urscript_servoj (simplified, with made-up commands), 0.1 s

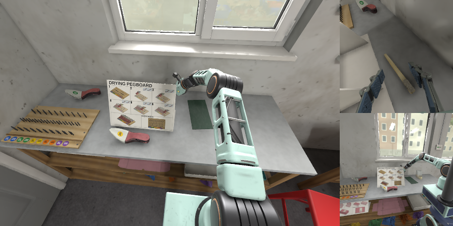R joints 1 75 15 51 39 46 80, 745 248 94, 20 67 -71, 96 -26 3, 70. Torso joints 407. Base. Head 6 49. Camera -2 143 761, 66 7 -75, 10 -99 0
servoj([0.0243, 1.3060, 0.2690, 0.8964, 0.6803, 0.8059, 1.3895])
rq_move(126)
set_torso([0.407])
set_base([0.000, 0.000, 0.0000])
set_head([0.1012, 0.8516])

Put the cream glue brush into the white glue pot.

servoj([0.0213, 1.3171, 0.2747, 0.8933, 0.6900, 0.8055, 1.4040])
set_head([0.0982, 0.8502])
